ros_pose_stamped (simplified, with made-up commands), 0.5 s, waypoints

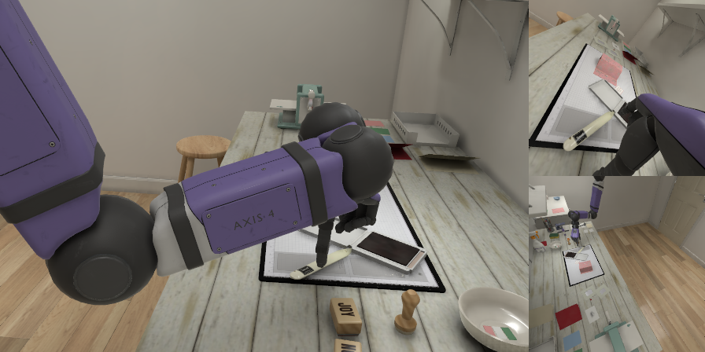R 432 -208 78, 0 -1 -100, 100 0 0, 65, tips 15 -10 122, 16 103 119, 6 36 87, -9 32 78, -18 32 71. Base. Camera -155 -371 434, 83 41 -39, 46 -89 4
pose: {position: {x: 0.4322, y: -0.2083, z: 0.0785}, orientation: {x: 0.708, y: 0.706, z: -0.002, w: 0.002}}
gripper: {position: 0.0648}
thumb: {thumb_x: 0.0149, thumb_y: -0.0100, thumb_z: 0.1220}
index: {index_x: 0.0157, index_y: 0.1032, index_z: 0.1186}
middle: {middle_x: 0.0065, middle_y: 0.0364, middle_z: 0.0868}
ring: {ring_x: -0.0087, ring_y: 0.0316, ring_z: 0.0785}
little: {little_x: -0.0183, little_y: 0.0321, little_z: 0.0705}
base: {forward: 0.0000, left: 0.0000, turn_left: 0.000}

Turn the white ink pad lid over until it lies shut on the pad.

pose: {position: {x: 0.5639, y: -0.1331, z: 0.0463}, orientation: {x: 0.736, y: 0.623, z: -0.213, w: 0.159}}
gripper: {position: 0.0651}
thumb: {thumb_x: 0.0148, thumb_y: -0.0097, thumb_z: 0.1220}
index: {index_x: 0.0159, index_y: 0.1034, index_z: 0.1190}
middle: {middle_x: 0.0065, middle_y: 0.0364, middle_z: 0.0867}
ring: {ring_x: -0.0087, ring_y: 0.0316, ring_z: 0.0782}
little: {little_x: -0.0178, little_y: 0.0320, little_z: 0.0707}
base: {forward: 0.0002, left: 0.0001, turn_left: 0.000}
